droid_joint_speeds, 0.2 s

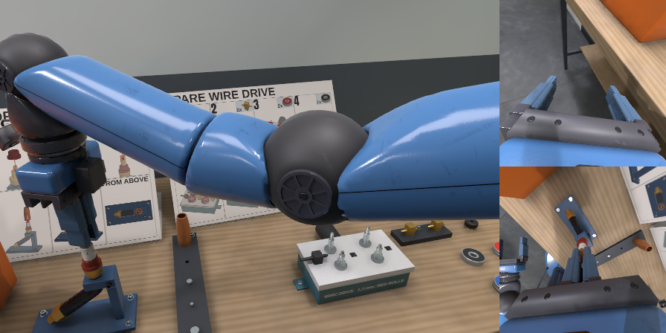R joints -35 65 43 0 -107 168, 620 160 175, 0 0 -100, 73 -69 0, 9. L joints 10 -26 121 -33 -48 -139, 411 367 -19, 63 53 -57, 64 -77 0, 94. Torso joints 618. Base. Camera 177 168 479, 74 -48 -47, -54 -84 -1

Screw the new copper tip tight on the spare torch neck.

[0.00, 0.00, 0.01, 0.00, 0.00, 0.00, 0.75, 0.00, 0.00, 0.00, 0.00, 0.00, 0.00, 0.00, 0.000, 0.000, 0.000, 0.00]
